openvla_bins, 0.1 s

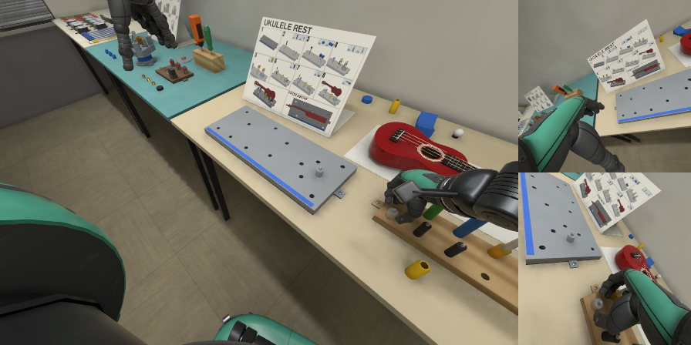R 300 78 454, 5 67 74, 10 -74 66, 33, tips 15 23 124, 24 71 125, 6 71 126, -10 41 66, -21 39 60. L -211 -236 408, 6 66 75, -41 70 -58, 96, tips 15 12 123, 21 -106 124, 4 -106 125, -13 -107 122, -28 -104 102. Base. Head 25 42. Camera 465, -5 -66 -75

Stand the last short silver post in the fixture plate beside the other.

128 131 132 128 128 128 65 128 130 128 128 126 128 128 126 128 128 128 128 128 128 128 128 128 128 128 128 128 255 128 128 128 128 128 128 128 128 128 128 128 128 128 128 128 128 128 128 128 128
